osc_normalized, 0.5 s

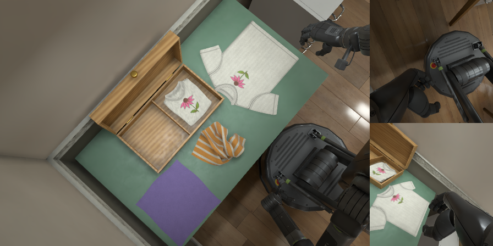R 482 -85 1104, 0 0 -100, 100 0 0, 45, tips 15 17 124, 21 77 125, 4 77 126, -12 78 122, -27 80 109. L 60 258 498, -78 -41 -48, -54 4 84, 45, tips 15 -17 124, 21 -77 125, 4 -77 126, -12 -78 122, -28 -81 109. Base. Camera 529 511 2115, 10 -12 -99, -75 -66 0

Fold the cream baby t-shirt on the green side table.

[0.038, -0.084, -0.151, 0.000, 0.000, 0.000, 0.04, 0.000, 0.000, 0.000, 0.000, 0.000, 0.000, 0.000, 0.000, 0.000, 0.000, 0.000, 0.000, 0.000, 0.000, 0.000, 0.227, -0.003, 0.591, -0.089, 0.159, -0.124, 0.05, 0.000, 0.000, 0.000, 0.000, 0.000, 0.000, 0.000, 0.000, 0.000, 0.000, 0.000, 0.000, 0.000, 0.000, 0.000, 0.000, 0.000, 0.000]
